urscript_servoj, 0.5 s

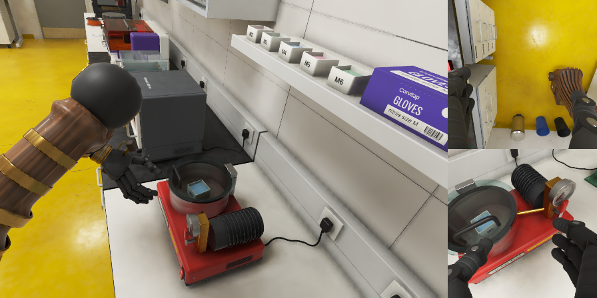R joints -29 129 114 -97 93 64, 381 -600 249, -33 -73 -60, -89 44 -6, 79, tips 0 -50 145, 23 48 147, 0 48 147, -23 48 147. L joints -37 138 30 -33 102 -127, 507 689 479, 0 0 -100, 0 -100 0, 126, tips 0 76 145, 23 -74 147, 0 -74 147, -23 -74 147. Torso joints 810. Camera -199 -504 790, 72 -39 -57, -40 -91 11
servoj([-0.5055, 2.2544, 1.9850, -1.7009, 1.6239, 1.1244]) # right
rq_move(95) # right
set_thumb([0.000, -0.050, 0.145]) # right
set_index([0.023, 0.048, 0.147]) # right
set_middle([0.000, 0.048, 0.147]) # right
set_ring([-0.023, 0.048, 0.147]) # right
servoj([-0.6459, 2.4036, 0.5238, -0.5821, 1.7822, -2.2098]) # left
rq_move(0) # left
set_thumb([0.000, 0.076, 0.145]) # left
set_index([0.023, -0.074, 0.147]) # left
set_middle([0.000, -0.074, 0.147]) # left
set_ring([-0.023, -0.074, 0.147]) # left
set_torso([0.810])

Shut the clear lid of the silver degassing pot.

servoj([-0.4606, 2.2641, 2.0437, -1.6720, 1.6585, 1.1515]) # right
set_thumb([0.000, -0.049, 0.145]) # right
set_index([0.023, 0.047, 0.147]) # right
servoj([-0.6475, 2.4033, 0.5222, -0.5810, 1.7821, -2.2107]) # left
